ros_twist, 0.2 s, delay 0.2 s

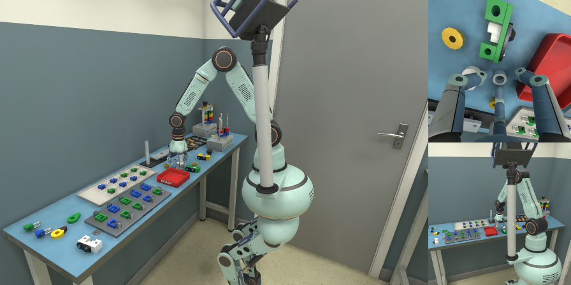R 367 141 21, 0 0 -100, 20 98 0, 31, tips 0 -23 146, 20 12 147, -20 12 147. Base. Camera -302 1072 597, 42 -83 -36, -89 -46 3

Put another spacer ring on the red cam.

twist: {linear: {x: -0.001, y: 0.000, z: -0.005}, angular: {x: 0.00, y: 0.00, z: 0.00}}
gripper: {position: 0.006}
thumb: {thumb_x: 0.000, thumb_y: 0.066, thumb_z: -0.028}
index: {index_x: -0.082, index_y: -0.050, index_z: -0.042}
middle: {middle_x: 0.082, middle_y: -0.050, middle_z: -0.043}
cmd_vel: {linear: {x: 0.000, y: 0.000}, angular: {z: 0.00}}
